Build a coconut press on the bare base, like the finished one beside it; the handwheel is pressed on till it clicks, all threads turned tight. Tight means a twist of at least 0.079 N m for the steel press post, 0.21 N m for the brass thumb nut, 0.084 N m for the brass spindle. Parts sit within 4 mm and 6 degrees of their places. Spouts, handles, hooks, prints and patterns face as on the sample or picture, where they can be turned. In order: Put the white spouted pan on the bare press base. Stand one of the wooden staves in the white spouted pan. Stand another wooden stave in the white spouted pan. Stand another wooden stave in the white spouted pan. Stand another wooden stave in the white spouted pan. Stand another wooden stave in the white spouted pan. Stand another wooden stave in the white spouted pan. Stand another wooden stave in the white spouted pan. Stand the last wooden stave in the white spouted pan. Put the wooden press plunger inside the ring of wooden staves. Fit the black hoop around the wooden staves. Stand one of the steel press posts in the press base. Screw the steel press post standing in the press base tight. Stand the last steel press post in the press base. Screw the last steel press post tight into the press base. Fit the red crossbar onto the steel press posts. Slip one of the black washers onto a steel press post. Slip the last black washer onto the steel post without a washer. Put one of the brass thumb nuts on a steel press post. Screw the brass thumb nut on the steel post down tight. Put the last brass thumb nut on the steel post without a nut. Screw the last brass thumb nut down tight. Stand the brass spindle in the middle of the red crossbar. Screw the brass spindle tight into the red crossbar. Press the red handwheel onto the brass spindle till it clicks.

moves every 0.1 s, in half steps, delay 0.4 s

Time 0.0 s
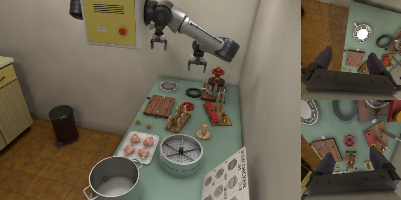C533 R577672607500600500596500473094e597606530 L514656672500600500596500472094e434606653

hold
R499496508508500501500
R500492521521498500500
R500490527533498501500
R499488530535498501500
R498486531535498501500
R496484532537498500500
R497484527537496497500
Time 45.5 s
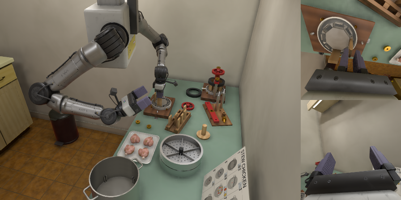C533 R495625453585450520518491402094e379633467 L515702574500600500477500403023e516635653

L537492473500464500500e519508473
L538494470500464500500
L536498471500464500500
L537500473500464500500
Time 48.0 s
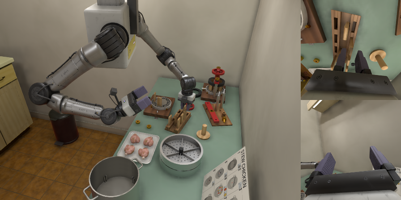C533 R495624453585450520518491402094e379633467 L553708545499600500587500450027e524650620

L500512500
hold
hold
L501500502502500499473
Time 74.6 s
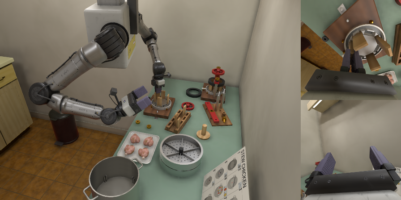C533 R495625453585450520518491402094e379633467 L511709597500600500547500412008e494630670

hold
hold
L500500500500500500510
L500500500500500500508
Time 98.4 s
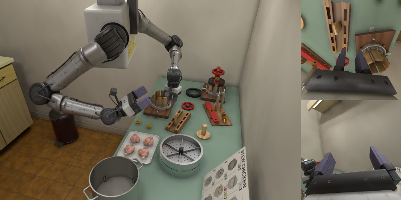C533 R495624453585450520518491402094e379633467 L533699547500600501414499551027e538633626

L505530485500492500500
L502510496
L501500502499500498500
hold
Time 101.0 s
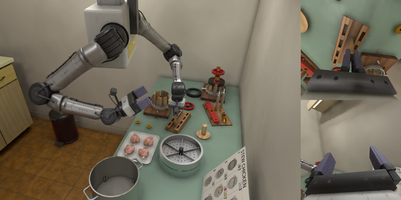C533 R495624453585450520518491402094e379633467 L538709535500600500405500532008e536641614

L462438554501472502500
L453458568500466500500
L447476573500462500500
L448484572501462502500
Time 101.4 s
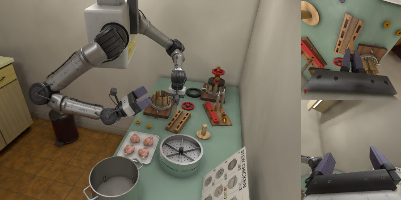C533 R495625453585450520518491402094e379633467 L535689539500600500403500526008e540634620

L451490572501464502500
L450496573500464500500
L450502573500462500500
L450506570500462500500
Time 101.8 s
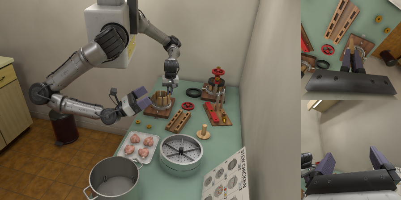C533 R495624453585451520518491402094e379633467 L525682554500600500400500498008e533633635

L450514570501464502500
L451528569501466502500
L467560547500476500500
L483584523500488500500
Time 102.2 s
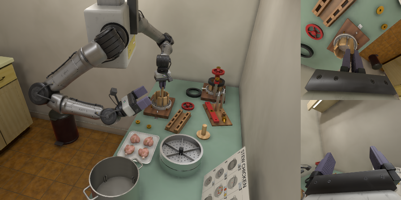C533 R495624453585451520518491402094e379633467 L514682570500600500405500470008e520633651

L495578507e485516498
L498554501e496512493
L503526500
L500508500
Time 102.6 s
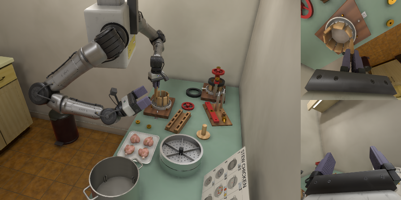C533 R495625453585451520518491402094e379633467 L506694580500600500412500453008e508633661

hold
hold
L500502500
L502506499
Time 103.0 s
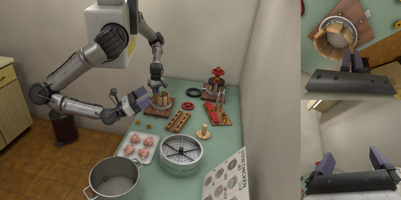C533 R495624453585450520518491402094e379633467 L506701581500600500412500453008e508635660

L502508499
L500510500
L500512500
L500512500
L500510500
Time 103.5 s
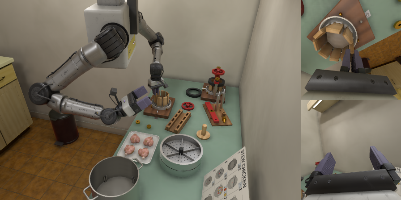C533 R495624453585450520518491402094e379633467 L506702580500600500412500453008e508635659

L500510500
L500512500
L500512500
L500510500
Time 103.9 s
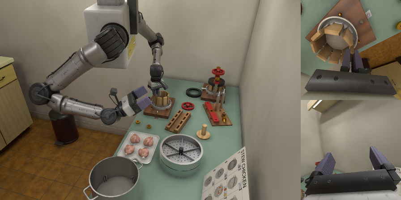C533 R495624453585450520518491402094e379633467 L506705581500600500412500453008e507636659

L500510500
L500510500
hold
hold
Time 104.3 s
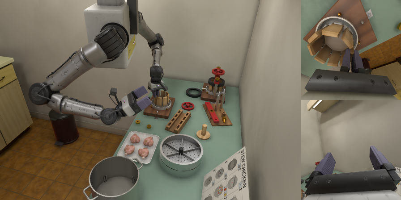C533 R495624453585450520518491402094e379633467 L506708581500600500412500453008e507637658

hold
hold
hold
L500502500500498500510
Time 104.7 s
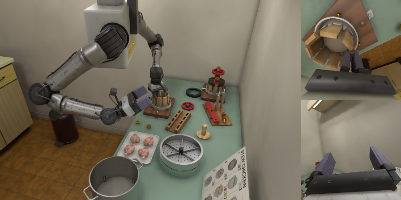C533 R495624453585450520518491402094e379633467 L506709581500600500412500453008e507637658

L500502500502498499508
hold
hold
hold
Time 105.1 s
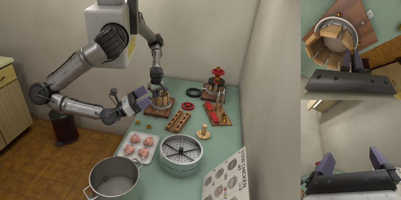C533 R495624453585450520518491402094e379633467 L506709581500600500412500453008e507637658

hold
hold
hold
hold
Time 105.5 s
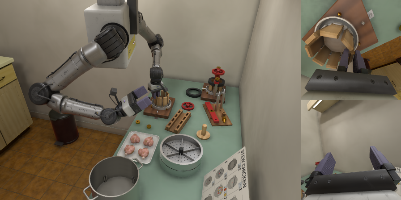C533 R495624453585450520518491402094e379633467 L506709581500600501412501453016e507637658

hold
hold
hold
L503476497500500500529
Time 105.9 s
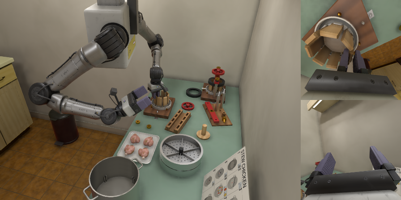C533 R495624453585450520518491402094e379633467 L506709581500600501412501453016e507637658

L512456489
L536458466
L561468439
L576478426e561512436
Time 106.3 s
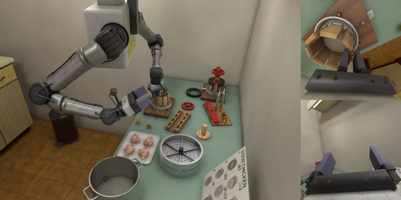C533 R495624453585451520518491402094e379633467 L506707580500600501412501453016e507637658

L577486425498500501500e560510432
L577492425e555512429
L577496425e550512427
L579498426e546506425
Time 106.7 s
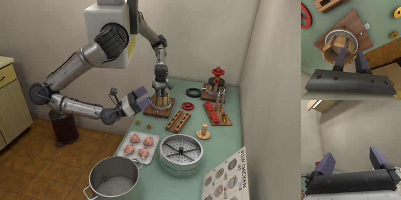C533 R495624453585450520518491402094e379633467 L518699569500600501412501453039e516638649

L577502425
L577504425
L577506425
L577506425
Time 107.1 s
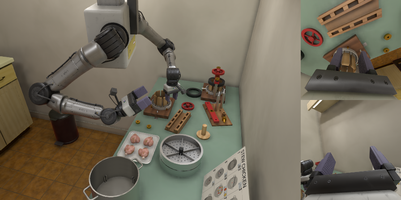C533 R495624453585450520518491402094e379633467 L535698553500600500412500453045e528640633

L576510426
L576514426
L577516427
L577522427
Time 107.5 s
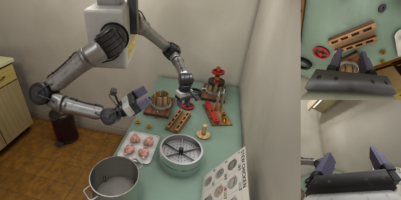C533 R495624453585450520518491402094e379633467 L552700536499600501412500453045e536641615

L571530430
L556538446
L538542464
L518528484
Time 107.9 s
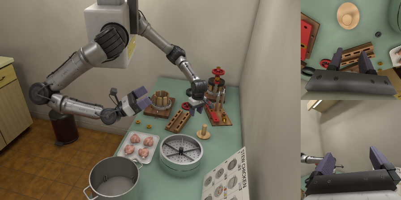C533 R495624453585450520518491402094e379633467 L569704520499600501412500453045e540639593

L505512496
hold
hold
L501512502
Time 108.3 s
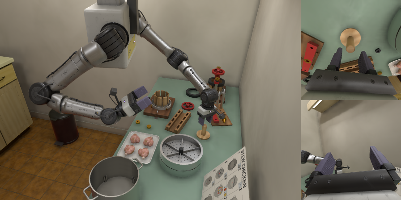C533 R495624453585450520518491402094e379633467 L578711511499600500412500453045e539638577

L501522502
L500526500
L500526500
L500522500
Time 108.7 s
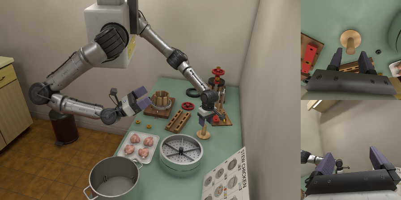C533 R495624453585450520518491402094e379632467 L578712511500600500412500453045e538638576

L500516500
L501508502
L500502500
hold
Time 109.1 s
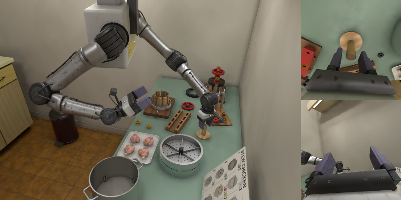C533 R495624453585450520518491402094e379632467 L578718511500600500412500453045e536639573

L500500500500500500460
L500500500500500500460
L500500500500500500460
L500500500500500500460
L500500500500500500466
hold
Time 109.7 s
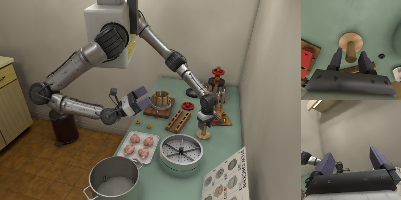C533 R495624453585450520518491402094e379632467 L579719511500600500412500453045e536639572

hold
hold
hold
hold
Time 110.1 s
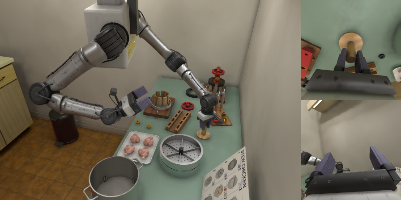C533 R495624453585450520518491402094e379632467 L578719511500600500412500453025e536639572

L498476501500502500500
L494448508500504500500e525488547
L481430530500514500500
L461426550500524500500
L444434567500532503500
L438446575500538503500
L439456577501538502500
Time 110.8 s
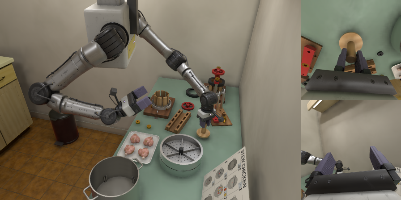C533 R495624453585450520518491402094e379633467 L577711512500600500411501455025e540638582

L437462576501538502500
L437466576501538502500e497476590
L438470578500538500500e494474587
L439474577500538500500
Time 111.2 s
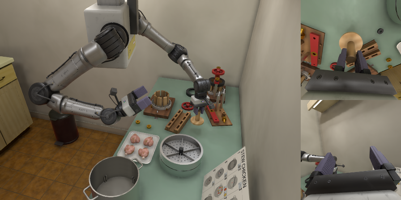C533 R495624453585451520518491402094e379633467 L566698527500600500402500479025e542636606

L437476576501540502500
L437478576501540502500
L437480576501538502500
L437482576501538502500
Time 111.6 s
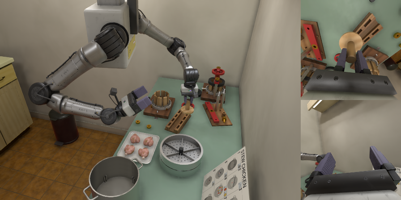C533 R495625453585450520518491402094e379633467 L552690544501600500400501507025e540631626

L438484575501538502500
L439486577500538500500
L437488576500538500500
L438492575501538502500
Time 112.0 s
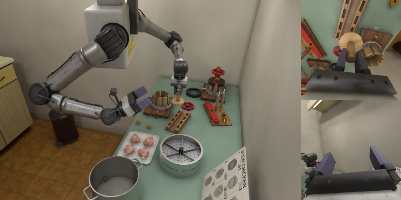C533 R495624453585451520518491402094e379633467 L538686560501600500406500535025e535625642

L443500571501536502500
L460514548500524500500
L478526524500512500500
L494520508
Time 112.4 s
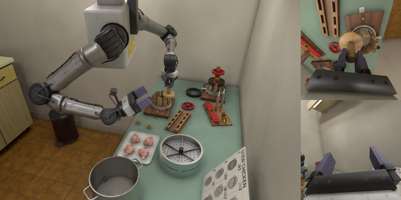C533 R495625453585451520518491402094e379633467 L524683577501600500421501561025e525618658

L498506504
hold
hold
L502516499
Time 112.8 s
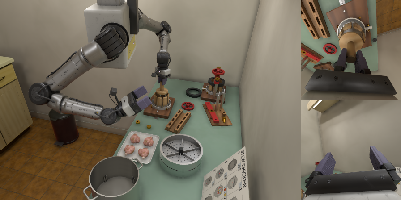C533 R495624453585451520518491402094e379633467 L517686586501600500431500573025e519617664

L500532500
L499538498
L500538500500502500500
L500540500e502512490
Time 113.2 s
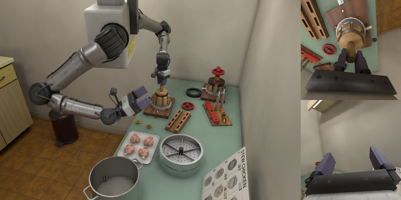C533 R495624453585450520518491402094e379633467 L517687586501600501431500573025e519617664

L500540500e502512490
L500538500e499514490
L500536500
L500526500
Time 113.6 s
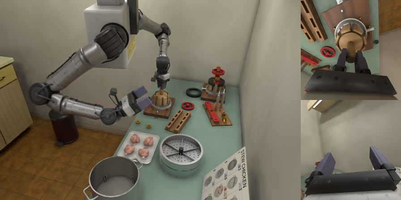C533 R495624453585450520518491402094e379633467 L517695586500600501432500573025e519621662

L500516500
L500506500
hold
hold
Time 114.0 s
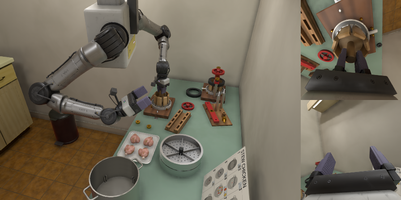C533 R495624453585450520518491402094e379632467 L517704586500600501432500573025e519624660

hold
hold
hold
L500500500500500500510
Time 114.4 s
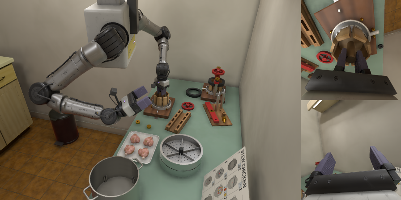C533 R495624453585450520518491402094e379632467 L517705586500600500432500573025e518624660

hold
hold
hold
hold
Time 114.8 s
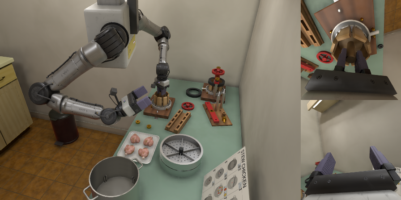C533 R495624453585450520518491402094e379632467 L517705586501600501432500573025e518624660

hold
hold
hold
L500478500
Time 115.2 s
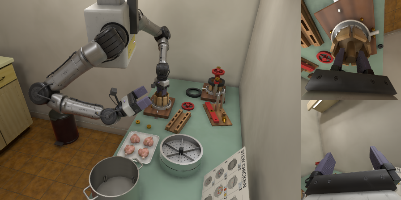C533 R495624453585450520518491402094e379632467 L517705586500600501432500573035e518624660

L504456505500498500505
L527452525500492500500
L548466546500486500500
L564486564500482500500
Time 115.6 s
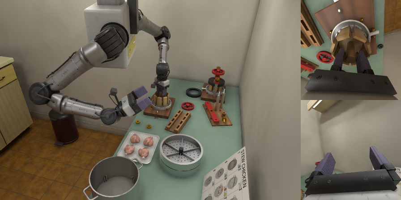C533 R495624453585450520518491402094e379632467 L517705586500600501432500573035e518623660

L573504572500480500500
L574516573498480501500
L576520572500480500500
L574524573500480500500
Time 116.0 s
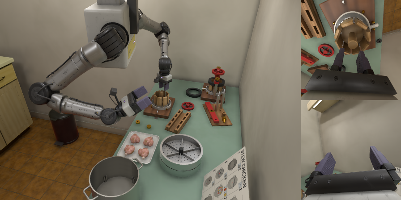C533 R495624453585450520518491402094e379632467 L524696593501600500427500568040e516614668

L575528570500480500500
L573532572500480500500
L572534570500480500500
L569540567502480499500e518506487
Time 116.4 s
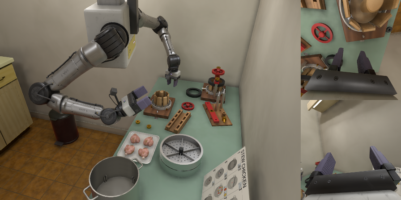C533 R495624453585451520518491402094e379632467 L540700609500600500417500556040e513608672

L568546563502482499500
L565556560499484498500
L556564555500484500500
L537566539502488499500
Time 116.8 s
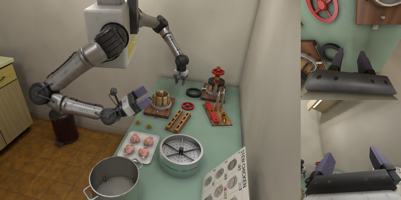C533 R495625453585451520518491402094e379632467 L557707625499600500409499542040e515609671

L523560523502494499500
L508538509
L501514502
hold
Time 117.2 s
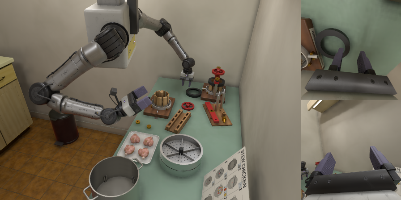C533 R495624453585450520518491402094e379633467 L570720637500600500405500530040e520617664

hold
L499516498
L500532500
L499534498
